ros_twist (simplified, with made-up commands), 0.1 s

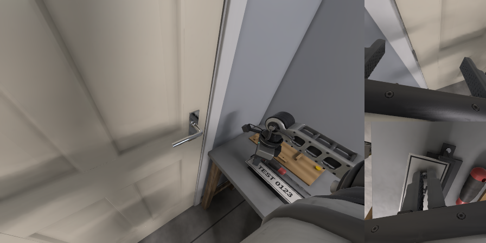R 261 -447 875, -2 0 -100, 53 -85 -1, 8. L 221 445 1327, 83 -15 -54, -34 -90 -28, 110. Base. Head -26 41. Camera 115 -37 1364, 68 -33 -66, -44 -90 0

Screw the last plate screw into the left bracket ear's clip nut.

right_twist: {linear: {x: -0.003, y: 0.004, z: 0.000}, angular: {x: -0.09, y: -0.01, z: -2.08}}
right_gripper: {position: 0.000}
left_twist: {linear: {x: 0.000, y: 0.000, z: 0.000}, angular: {x: 0.00, y: 0.00, z: 0.00}}
left_gripper: {position: 0.110}
cmd_vel: {linear: {x: 0.000, y: 0.000}, angular: {z: 0.00}}
head: {pan: 0.00, tilt: 0.00}
